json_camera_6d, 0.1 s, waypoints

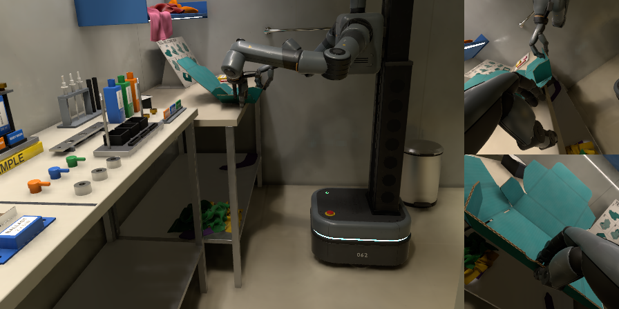R 152 -326 1922, -9 94 34, -98 -13 12, 0, tips 17 41 122, 24 56 124, 6 57 124, -13 55 121. L 42 -221 1604, 7 82 57, -9 58 -81, 57, tips 17 -10 123, 27 -83 125, 6 -84 125, -16 -84 121. Base. Camera 1187, -5 -94 -33
{"right": {"position": [0.152, -0.326, 1.922], "rotation": [-0.154, 0.321, -0.935, -0.984, -0.133, 0.116], "gripper": 0.000, "thumb": [0.017, 0.041, 0.122], "index": [0.024, 0.056, 0.124], "middle": [0.006, 0.057, 0.124], "ring": [-0.013, 0.055, 0.121]}, "left": {"position": [0.042, -0.221, 1.604], "rotation": [0.993, -0.002, -0.115, -0.093, 0.575, -0.813], "gripper": 0.057, "thumb": [0.017, -0.010, 0.123], "index": [0.027, -0.083, 0.125], "middle": [0.006, -0.084, 0.125], "ring": [-0.016, -0.084, 0.121]}, "base": [0.000, 0.000, 0.000]}

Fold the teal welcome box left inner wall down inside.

{"right": {"position": [0.151, -0.326, 1.920], "rotation": [-0.155, 0.314, -0.937, -0.987, -0.085, 0.135], "gripper": 0.001, "thumb": [0.022, 0.074, 0.103], "index": [0.022, 0.035, 0.113], "middle": [0.006, 0.045, 0.118], "ring": [-0.012, 0.048, 0.118]}, "left": {"position": [0.043, -0.220, 1.605], "rotation": [0.993, -0.001, -0.114, -0.093, 0.576, -0.812], "gripper": 0.057, "thumb": [0.017, -0.011, 0.123], "index": [0.027, -0.084, 0.125], "middle": [0.006, -0.083, 0.125], "ring": [-0.016, -0.084, 0.121]}, "base": [0.000, 0.000, 0.000]}
